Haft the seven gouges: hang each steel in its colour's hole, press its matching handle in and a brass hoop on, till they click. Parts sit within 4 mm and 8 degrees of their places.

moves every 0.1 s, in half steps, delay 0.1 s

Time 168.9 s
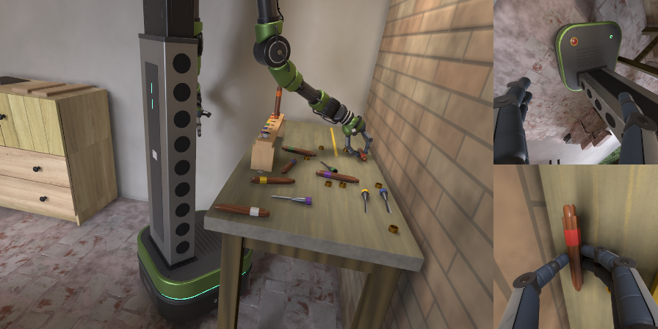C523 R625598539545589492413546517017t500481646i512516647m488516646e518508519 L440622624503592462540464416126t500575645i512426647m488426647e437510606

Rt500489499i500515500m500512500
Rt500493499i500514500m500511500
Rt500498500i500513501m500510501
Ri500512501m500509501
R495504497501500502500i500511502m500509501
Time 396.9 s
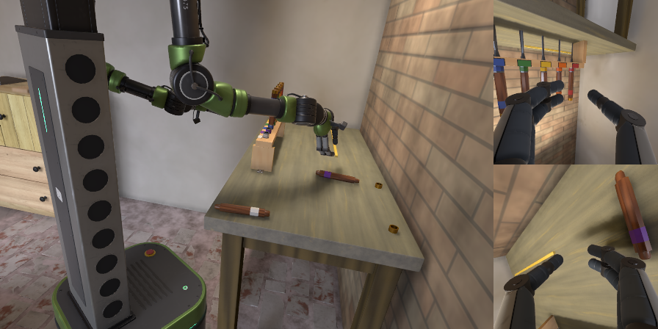C523 R581583498547583530452553430037t500472645i512526647m488526646e466528444 L481569560590519538462496592036t500527646i512474646m488475647e358525518

R511520448469472533500
R507514449469474535500
R507508449469476535500
R505506450469478535500
R504506448467480534500
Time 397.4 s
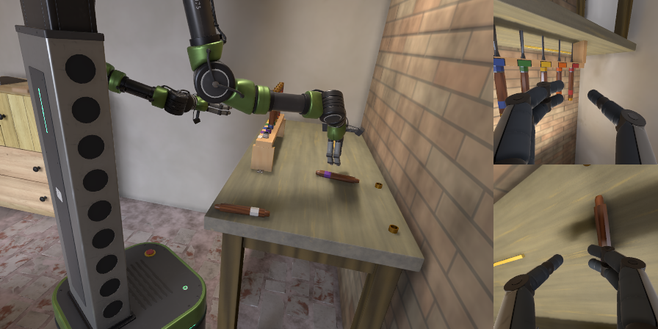C523 R583588487522596519458526413037t500472645i512526647m488526646e480525446 L481569560590519538462496592036t500527646i512474646m488475647e358525518

R501510451470482531500
R500518460476488524500
R497522472485492518500
hold
hold
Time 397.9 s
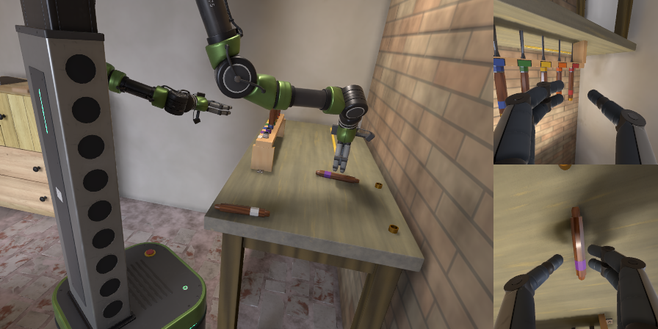C523 R584591478502600502466502406037t500472645i512526647m488526646e492522447 L481569560590519538462496592036t500527646i512474646m488475647e358525518

hold
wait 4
R499498503
hold
hold
hold
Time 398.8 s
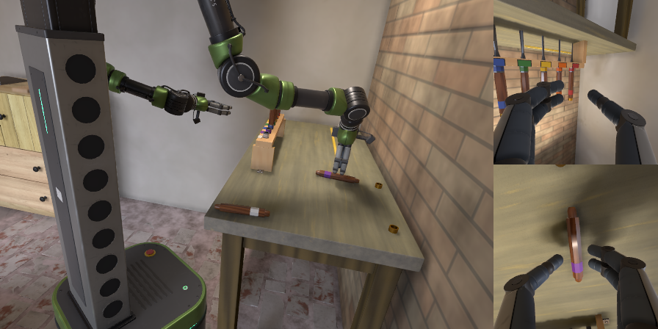C523 R583592478500600500466500406037t500472645i512526647m488526646e493521448 L481569560590519539462496592036t500527646i512474646m488475647e358525518

R496508499
R496518499
R496532499
R498538501499502498500
R498536501
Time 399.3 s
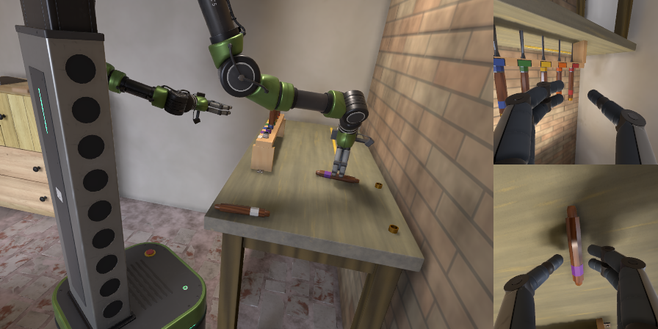C523 R583595478500600500466500406037t500472645i512526647m488526646e494521448 L481569560590519538462496592036t500527646i512474646m488475647e358525518

R498528501
R497516499500500500500
hold
R497502499
Rt500503500i500496500m500496500
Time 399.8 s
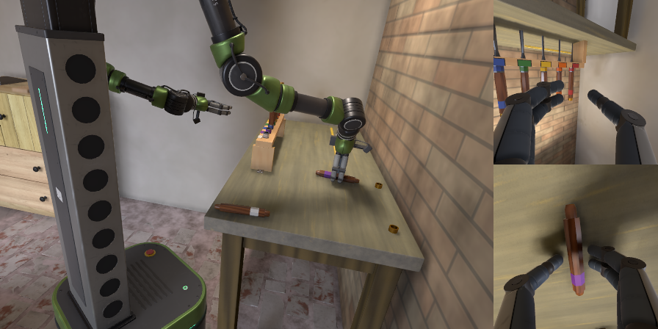C523 R583600478500600500466500406036t500472645i512526646m488526646e495520448 L481569560590519538462496592036t500527646i512474646m488475647e358525518

Rt500511500i500489500m500489500
Rm500489500
Rt500505499i500496499m500496499
Rt500516493i500487495m500487495
Rt500525488i500481492m500481492
